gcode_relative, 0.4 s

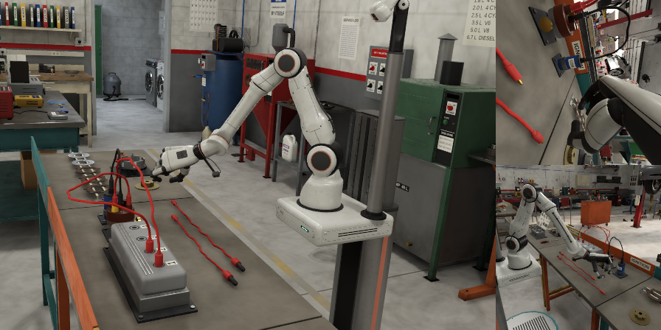R 513 -444 992, 14 -65 -75, 99 5 14, 16, tips 24 40 155, 25 93 157, 9 62 105, -14 57 94, -31 56 84. Base. Camera 1099 1468 1622, -43 -86 -26, -90 43 6

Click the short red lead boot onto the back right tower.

G91 G1 X-39.4 Y-9.5 Z-33.7 A-12.3 B8.3 C-3.0 S16.2
